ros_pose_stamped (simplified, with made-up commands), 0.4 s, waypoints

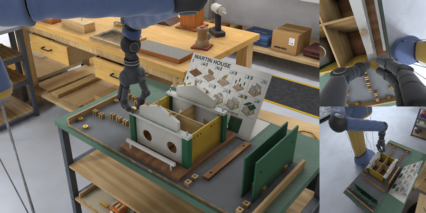R 616 -199 195, -1 0 -100, -98 20 1, 14, tips 0 -18 175, 15 17 178, -15 19 178. Base. Camera -241 -1312 968, 58 65 -49, 73 -68 -3
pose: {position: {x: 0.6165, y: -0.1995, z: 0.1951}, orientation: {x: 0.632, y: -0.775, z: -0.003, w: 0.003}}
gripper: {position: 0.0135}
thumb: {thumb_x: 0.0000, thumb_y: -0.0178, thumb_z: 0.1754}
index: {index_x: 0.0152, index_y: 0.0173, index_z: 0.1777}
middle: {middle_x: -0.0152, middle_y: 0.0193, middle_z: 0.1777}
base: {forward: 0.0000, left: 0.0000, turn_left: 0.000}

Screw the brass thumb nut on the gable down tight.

pose: {position: {x: 0.6148, y: -0.2013, z: 0.1955}, orientation: {x: 0.364, y: -0.931, z: -0.005, w: 0.002}}
gripper: {position: 0.0155}
thumb: {thumb_x: 0.0000, thumb_y: -0.0198, thumb_z: 0.1753}
index: {index_x: 0.0152, index_y: 0.0185, index_z: 0.1777}
middle: {middle_x: -0.0152, middle_y: 0.0205, middle_z: 0.1780}
